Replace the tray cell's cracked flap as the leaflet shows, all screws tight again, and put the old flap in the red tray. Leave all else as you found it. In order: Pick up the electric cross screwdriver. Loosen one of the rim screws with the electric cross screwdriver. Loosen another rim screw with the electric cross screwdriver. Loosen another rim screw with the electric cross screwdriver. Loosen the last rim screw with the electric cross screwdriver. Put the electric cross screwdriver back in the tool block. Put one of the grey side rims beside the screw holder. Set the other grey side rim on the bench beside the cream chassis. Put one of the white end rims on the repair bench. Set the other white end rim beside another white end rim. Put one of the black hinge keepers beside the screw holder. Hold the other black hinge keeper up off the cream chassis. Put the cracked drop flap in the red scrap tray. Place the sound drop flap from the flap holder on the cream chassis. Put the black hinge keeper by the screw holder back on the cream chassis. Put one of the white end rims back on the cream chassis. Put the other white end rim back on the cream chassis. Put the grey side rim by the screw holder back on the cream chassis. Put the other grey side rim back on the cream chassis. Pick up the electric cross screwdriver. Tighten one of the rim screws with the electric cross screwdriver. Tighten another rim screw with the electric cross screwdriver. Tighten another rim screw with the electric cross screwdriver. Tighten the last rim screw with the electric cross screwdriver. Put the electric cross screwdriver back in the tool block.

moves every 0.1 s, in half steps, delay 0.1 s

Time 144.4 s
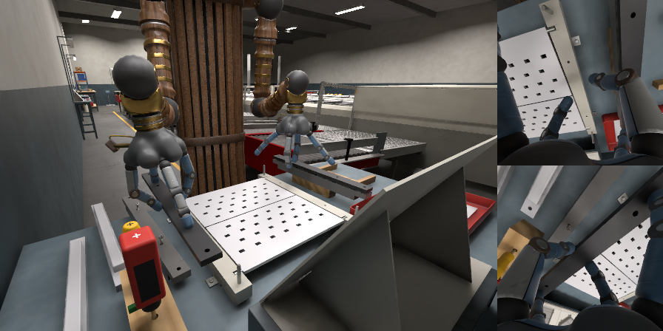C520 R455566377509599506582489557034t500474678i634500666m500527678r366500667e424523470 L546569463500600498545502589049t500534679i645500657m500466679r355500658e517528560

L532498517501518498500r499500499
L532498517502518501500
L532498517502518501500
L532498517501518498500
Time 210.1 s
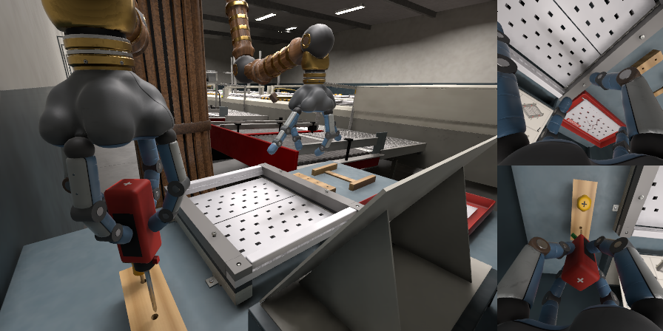C520 R467539316501600500599499486035t500473679i529500678m500528678r474500678e427466414 L548544420500600500443500582054t500537678i643500660m500464679r360500663e498485512

R500476506500536500500
R500478508501536501500
R500478508500536500500
R503480511500536500500
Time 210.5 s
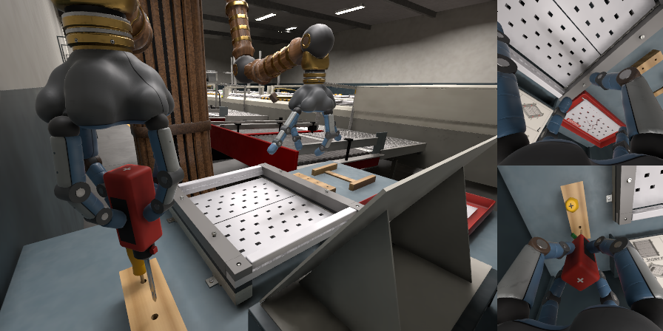C520 R467534318501600499589499455035t500473679i529500678m500528678r474500678e429466416 L548544420500600500443500582054t500537678i643500660m500464679r360500663e498485512

R504484517501536501500
R504484517500536500500
R504488520500536500500e518498513
R506490524500536500500
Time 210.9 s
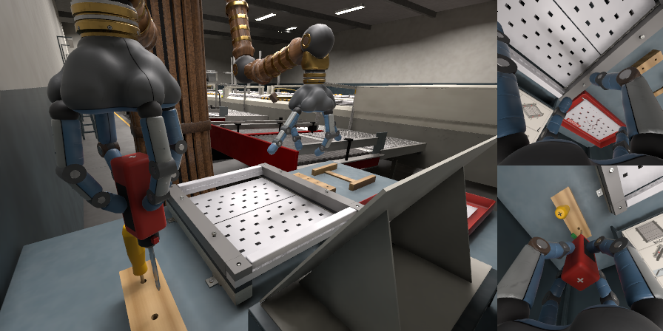C520 R468532321500600499575499434035t500473679i529500678m500528678r474500678e431467420 L548544420500600500443500582054t500537678i643500660m500464679r360500663e498485512

R509492529500536500500
R507494531500536500500
R509496532500536500500
R507498534501536501500
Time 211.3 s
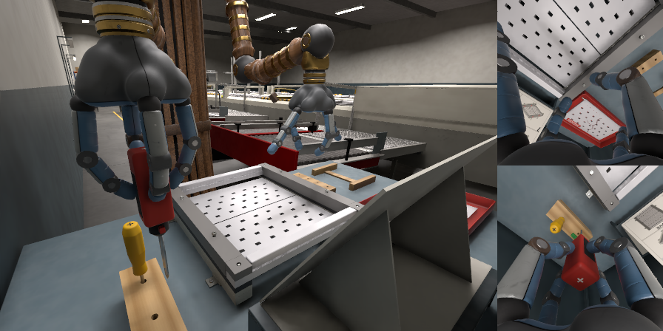C520 R470531327500600499553499415035t500473679i529500678m500528678r474500678e432469425 L548544420500600500443500582054t500537678i643500660m500464679r360500663e499485512

R507496534501536501500
R509496532500536500500
R509496532500536500500
R507498534501536499500
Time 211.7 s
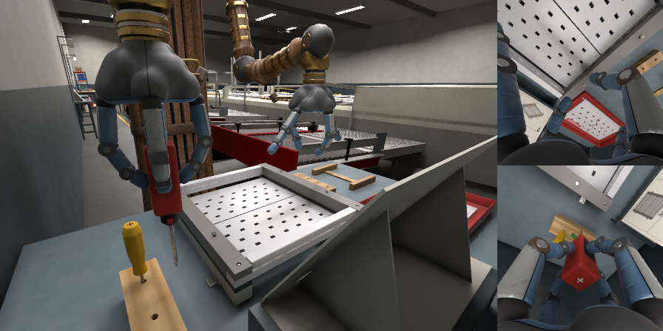C520 R472531335500600499524499403035t500473679i529500678m500528678r474500678e432471431 L548544420500600500443500582054t500537678i643500660m500464679r360500663e499485512

R509496532501536499500
R507496531500536500500
R507496531500536500500
R507498534500536500500
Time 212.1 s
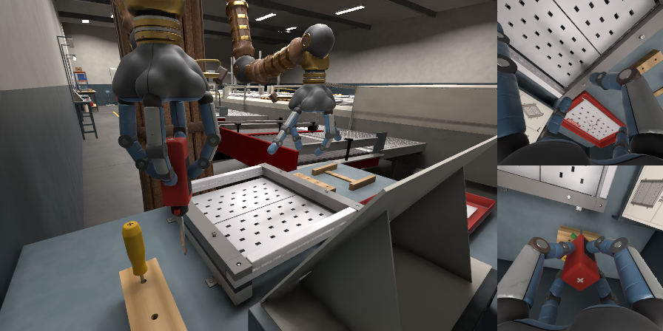C520 R474531341500600499499499400035t500473679i529500678m500528678r474500678e432473437 L548544420500600500443500582054t500537678i643500660m500464679r360500663e499485512

R509498532500536500500
R509498532501536499500
R507496531501536499500 L493500496
R506496532501534501500e512498519 L482504484
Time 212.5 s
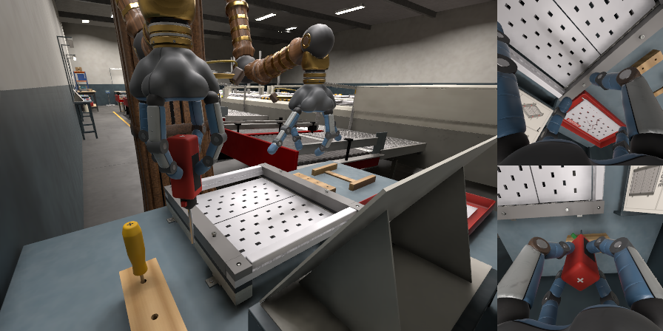C520 R476531348500600500467500406035t500473679i529500678m500528678r474500678e432475442 L547544419500600500442500582054t500537678i643500660m500464679r360500663e499485512

R506496532501534501500 L466512466
R509496532500536500500 L451516450
R507498531500536500500 L440518438
R507498528500534500500 L433522434500502500500
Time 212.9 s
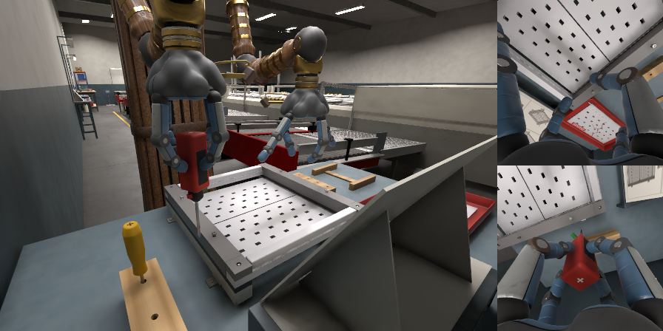C520 R479531355500600499442500418035t500473679i529500678m500528678r474500678e432476448 L536549407500600500443500582054t500537678i643500660m500464679r360500663e499483506

R504498528501532501500 L434522433
R504498528501530501500 L437520438
R506500527500528500500 L449516449
R507500525500526500500i467498480m501467480r532499479 L464510465
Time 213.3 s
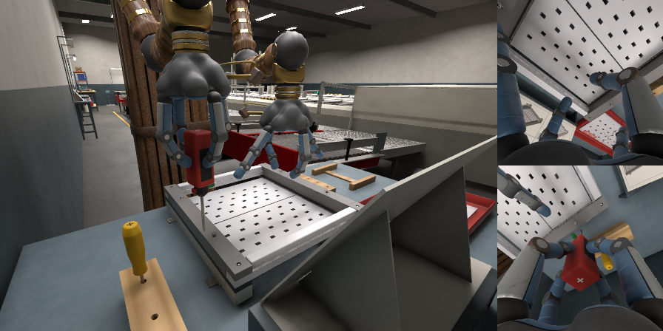C520 R480532360500600500425500434035t500473679i529500678m500528678r474500678e432477452 L524554394500600501443499582054t500537678i643500660m500464679r360500663e500480496

R504502522501522499500 L479504481
R502504518501516499500
R502502513500510500500
hold
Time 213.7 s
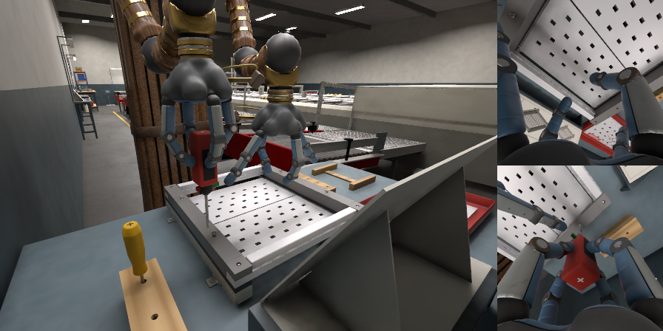C520 R481533363500600500418500442035t500473679i529500679m501528678r474500678e431477455 L522554392500600500443500582054t500537678i643500660m500464679r360500663e500480494

R499496501500502500500
hold
hold
hold
hold
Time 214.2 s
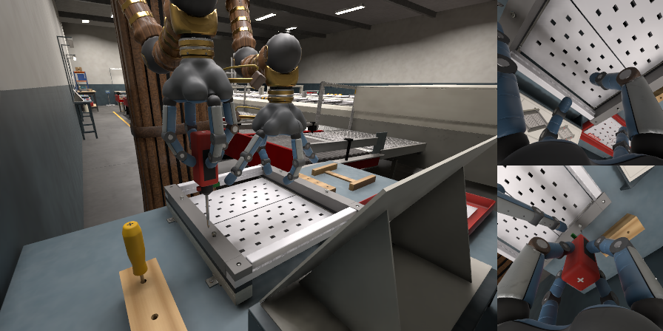C520 R481533363500600500418500443035t500473679i529500679m501528678r474500678e431477454 L522554392500600500443500582054t500537678i643500660m500464679r360500663e500480495

L496496502
hold
L499498501
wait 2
L496498499
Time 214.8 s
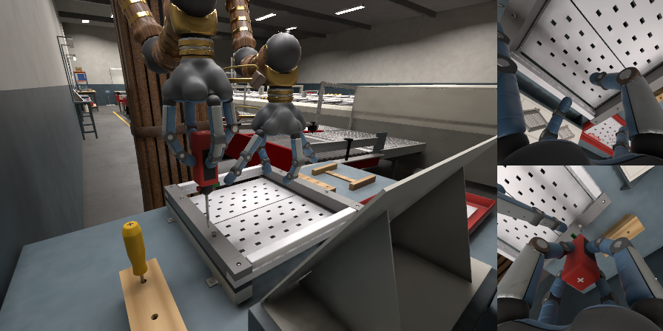C520 R481533363500600500418500443035t500473679i529500679m501528678r474500678e431477454 L522554392500600500443500582054t500537678i643500660m500464679r360500663e500480494

L490498496
L488498495500498500500
L490498493
L490498493
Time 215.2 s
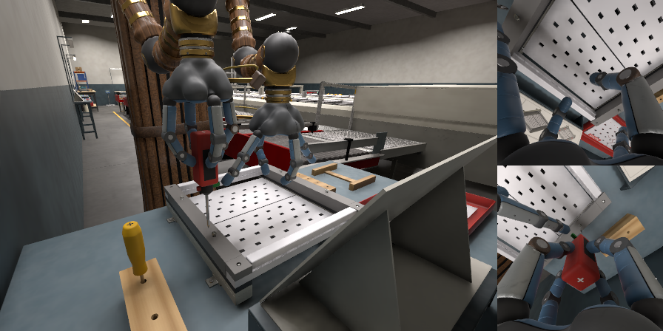C520 R481533363500600500418500443035t500473679i529500679m501528678r474500678e431477454 L520554390500600500442500582054t500537678i643500660m500464679r360500663e499479493

L488498495
L488498495
L490498496i503500497
L488496495
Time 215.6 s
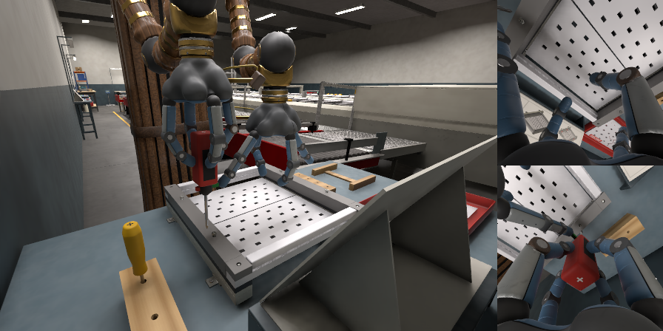C520 R481533363500600500418500443035t500473679i529500679m501528678r474500678e431477454 L518554389500600500442500582054t500537678i642500661m500464679r360500663e499479492

L488498495i505500495
R502496504t501524486r532498480 L488498495
L488498495i507500493
Li501500499
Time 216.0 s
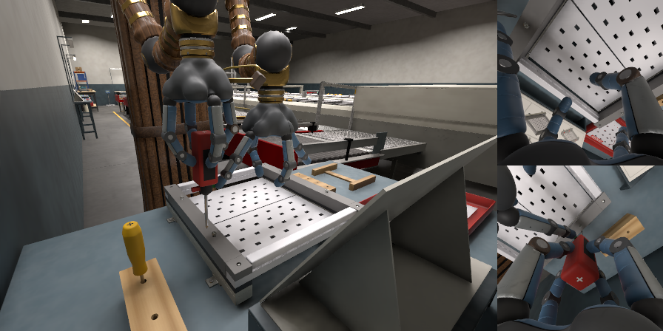C520 R481533363500600500418500443035t500473679i529500679m501528678r474500678e431477454 L516554387500600500442500582054t500537678i641500662m500464679r360500663e499478491

Li505499496
L505498507
L513498512i507499494
L516498515i506500494
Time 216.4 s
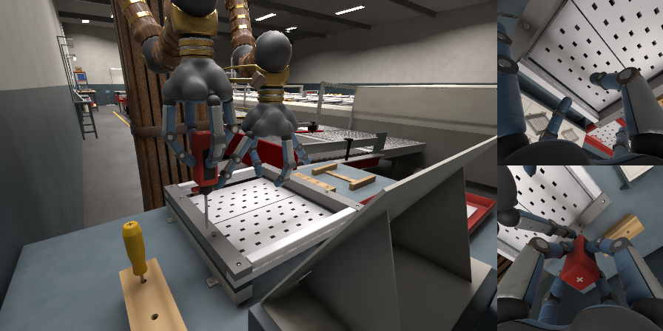C520 R481533363500600500418500443035t500473679i529499679m501528678r474500678e431477454 L517553389500600500442500582054t500537678i644499660m500464679r360500663e499478492

L516500515i505500495
L516500515i503500497
L513498512i503500497
L507498507
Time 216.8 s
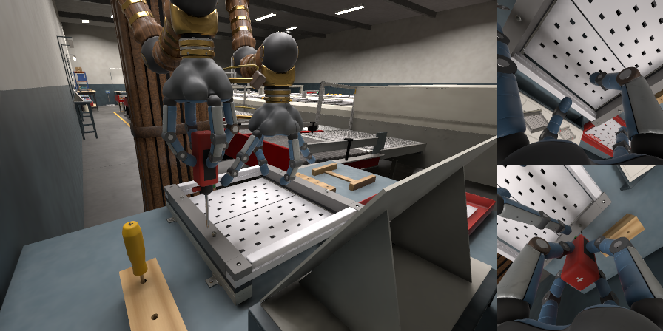C520 R481533363500600500418500443035t500473679i529499679m501528678r474500678e431477454 L521554391500600500442500582054t500537678i644500660m500464679r360500663e499479494

L502498504i504500496
hold
hold
R507500501500500497500 L512492514500504500500
R514504502503500494500 L528486528500508500500
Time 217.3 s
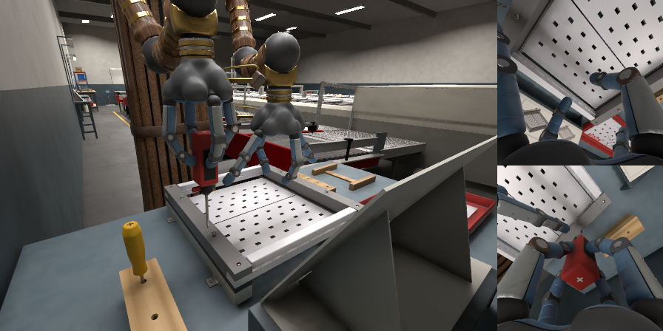C520 R482534363501600500418501443035t500473679i529499679m501528678r474500678e432477454 L522553392500600500444500583054t500537678i643500660m500464679r360500663e500480495

R510504504 L546480544500512500500
R503504503 L561474558500516500500
R499504501 L569474570500520500500
R497504503 L571478574500522500500
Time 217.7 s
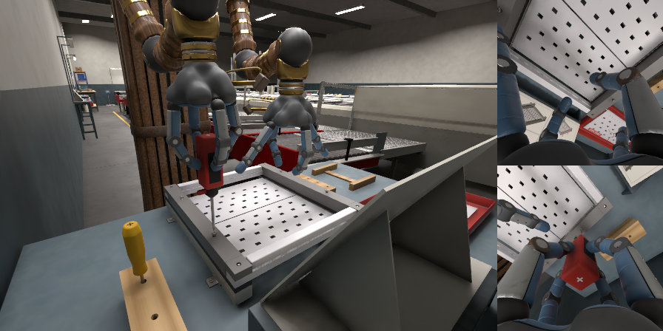C520 R483535363502600502418503443035t500473679i529499679m501528678r474500678e432477454 L533549402500600500452500588054t500537678i643500660m500464679r360500663e500483503

R497506503 L569486578501524499500
R497508503 L567492581501526499500
R499510501 L565494583503526500500
R499512501t501524486i466499480m500468481r531498481 L565496583503524500500
